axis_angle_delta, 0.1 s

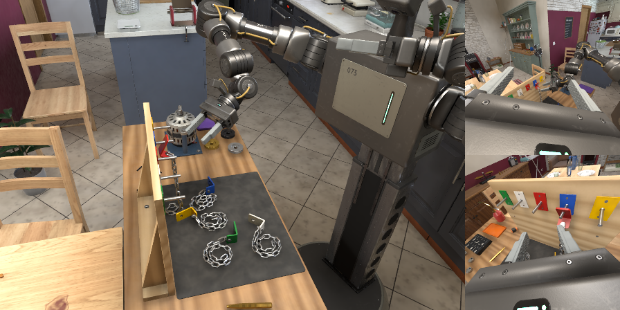R 567 -222 314, 90 20 -39, 22 -97 2, 57. L 385 96 637, 44 -90 -7, -86 -39 -33, 110. Base. Camera 967 529 872, -46 -66 -60, -83 56 2

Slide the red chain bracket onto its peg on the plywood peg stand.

right position: 0.3 -0.3 -1.0; rotation: 0.00 -0.59 -0.81 4.9
left position: -0.1 0.0 0.0
base: 0.0 0.0 0.0
